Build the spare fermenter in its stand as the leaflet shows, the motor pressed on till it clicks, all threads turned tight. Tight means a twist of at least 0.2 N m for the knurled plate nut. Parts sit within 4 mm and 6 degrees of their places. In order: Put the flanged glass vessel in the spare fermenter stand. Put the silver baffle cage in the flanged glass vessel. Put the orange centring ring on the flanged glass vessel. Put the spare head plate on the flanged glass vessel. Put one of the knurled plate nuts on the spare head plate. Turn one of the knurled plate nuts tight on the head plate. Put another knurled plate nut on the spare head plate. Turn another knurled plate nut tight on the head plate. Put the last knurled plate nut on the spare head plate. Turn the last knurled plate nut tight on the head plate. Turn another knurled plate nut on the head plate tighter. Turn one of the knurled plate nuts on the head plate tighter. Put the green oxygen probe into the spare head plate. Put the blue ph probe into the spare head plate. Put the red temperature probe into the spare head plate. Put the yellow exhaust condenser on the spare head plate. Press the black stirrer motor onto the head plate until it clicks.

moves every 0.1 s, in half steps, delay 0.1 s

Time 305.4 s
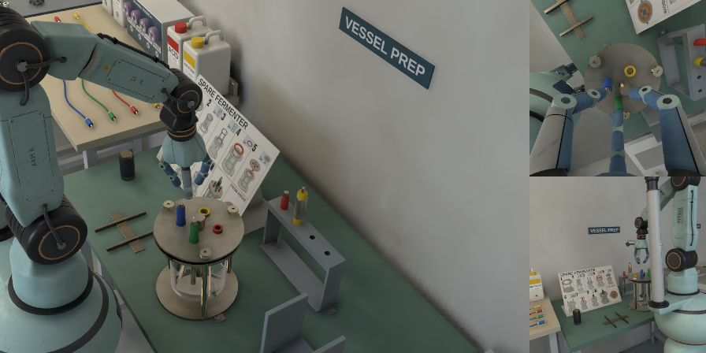C541 R474733510509599507592495461037t500474647i523513647m477513647e410627460

R567500534524508468500
R570510535523508472500
R579516540519508475500
R588518546515510482500
R592520547510512491500
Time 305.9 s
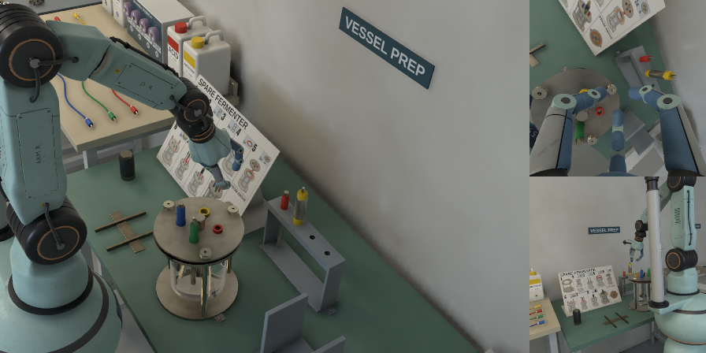C541 R494734521534591524585481452037t500474647i523513647m477513647e414627464

R594520547507512498500
R592520547503510503500
R582518544493508514500
R572520538484508528500
R565524533480508533500
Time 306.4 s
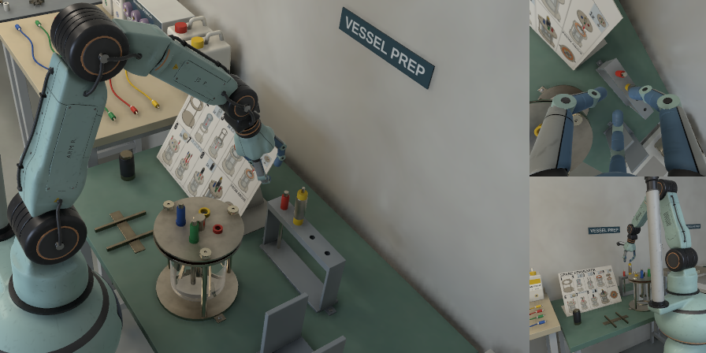C541 R518739534530593520581486444037t500474647i523513647m477513647e436632479

R555530530480506533500
R545542524481504531500
R536554519481504529500
R523554512486504521500
R509546505494502511500
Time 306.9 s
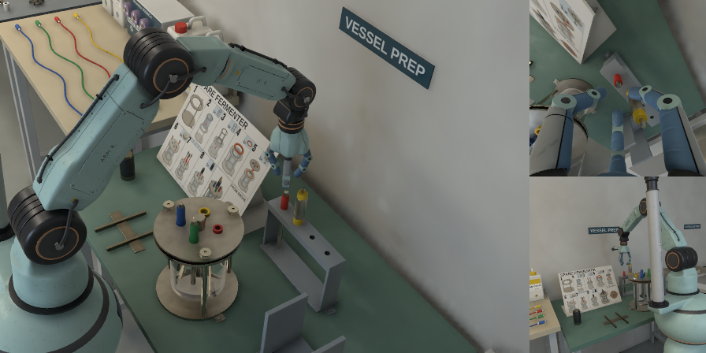C541 R530750540501600500580499441037t500474647i523513647m477513647e462649495

R499526502499500504500
hold
hold
hold
hold
hold
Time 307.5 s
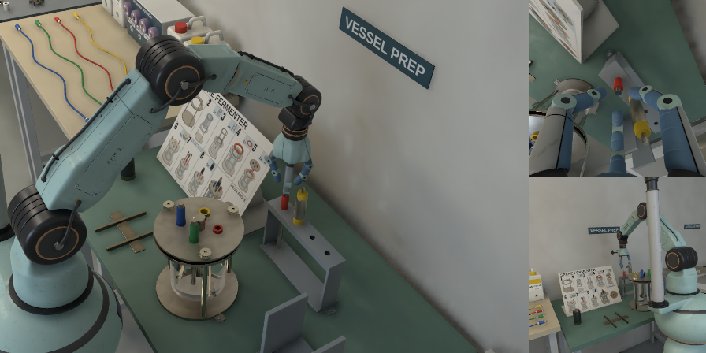C541 R530755540498600499580501440037t500474647i523513647m477513647e466654498

hold
R501516498
R501532498
R503544499
R501548498
R500542500
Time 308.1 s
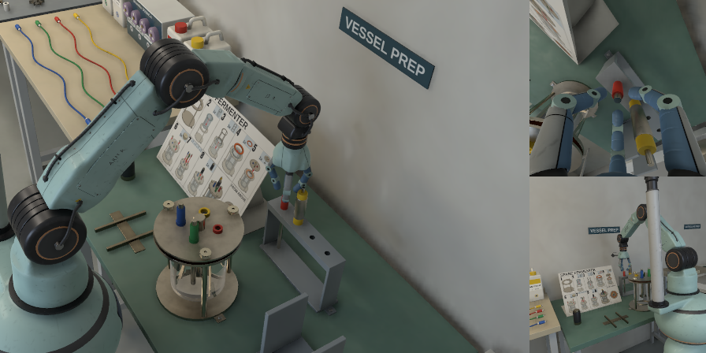C541 R530762540498600499580501440037t500474647i523513647m477513647e468656499

R500532500
R500520500
hold
hold
hold
hold
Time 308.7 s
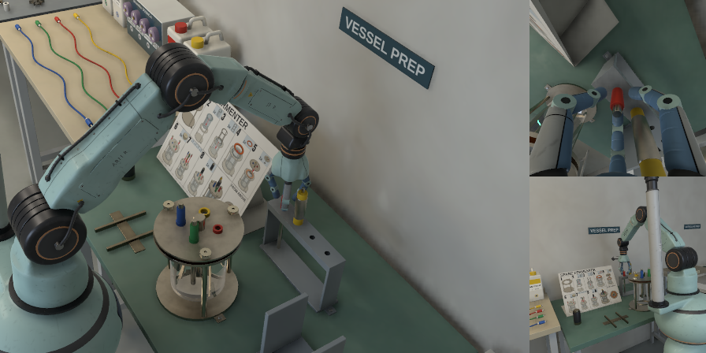C541 R530768540498600499580501440037t500474647i523513647m477513647e470659501

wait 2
Rt500506500i495497500m505497500
hold
Rt500506500i495497500m505497500
Rt500506499i494497499m505497499
Rt500506500i495497500m505497500
Rt500506500i495497500m505497500
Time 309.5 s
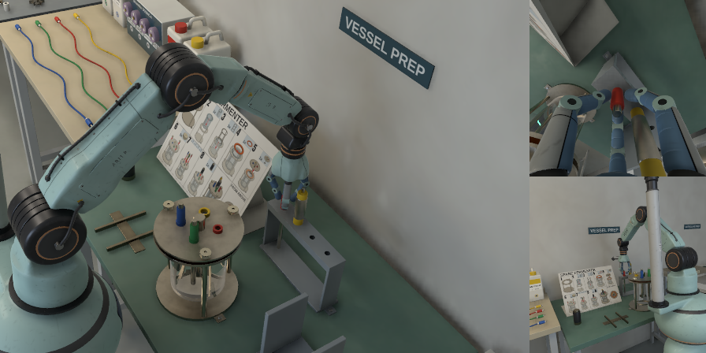C541 R530768540498600499580501440022t500482647i517510647m483510647e470659501

Rt500505500i495497500m504497500
Rt500500499i499499500m503498500
Rt500507496i492495495m508495495
Rt500513493i484491490m516491490
Rt500518491i479488486m521488486
Rm520489487
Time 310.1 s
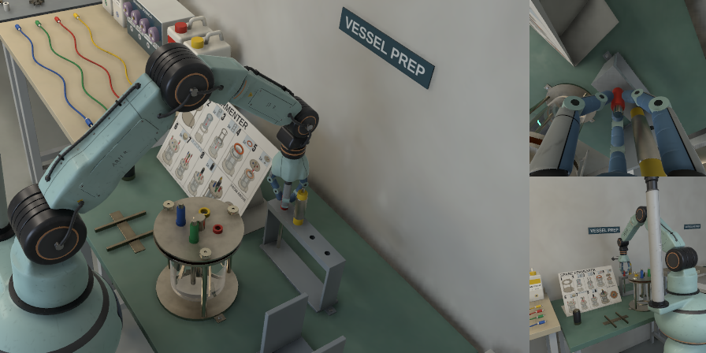C541 R530768540498600499580501440015t500485646i513508647m487508647e470659501

hold
Rt500516492
Rm519488487
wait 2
R498476499
R498452499
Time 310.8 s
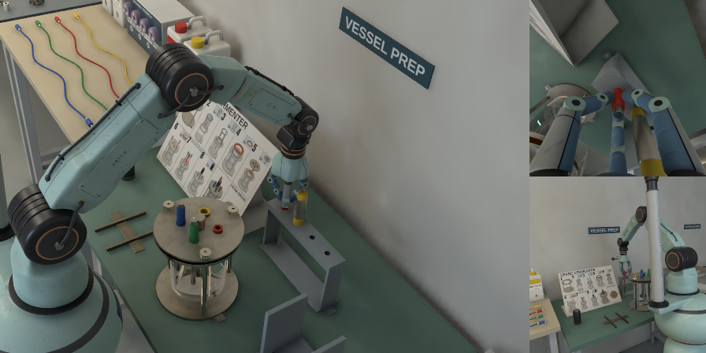C541 R530767540498600499580501440014t500486646i513508646m487508646e470659501

R500432500
R500420500
R500416500
R498416499
R500416500
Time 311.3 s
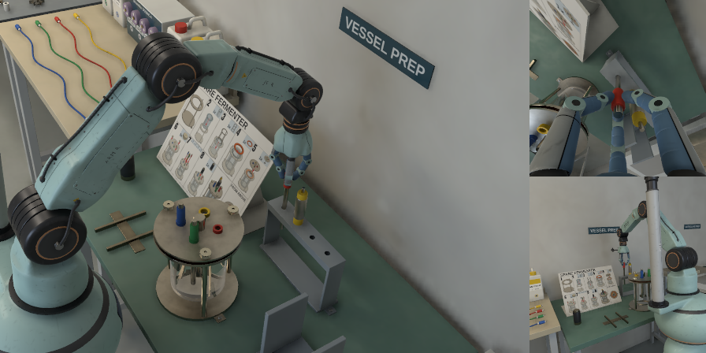C541 R530747540498600499580501440014t500486646i513508646m487508646e465652497

R500416500
R500418500
R499416497
R494412494500504500500
R487414489500508500500
